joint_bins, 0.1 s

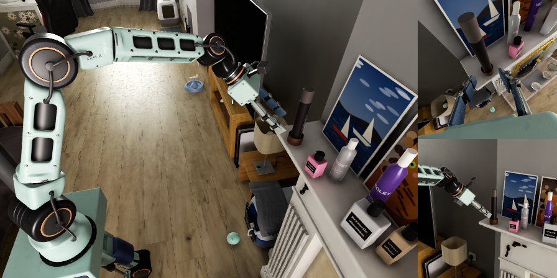R joints -46 23 -30 86 -28 43 -119, 674 131 81, 66 -27 -70, -39 -92 -1, 64. Torso joints 407. Camera 370 -393 555, 13 71 -69, 98 -20 -3

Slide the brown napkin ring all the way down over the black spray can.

125 126 127 129 127 130 129 118 128
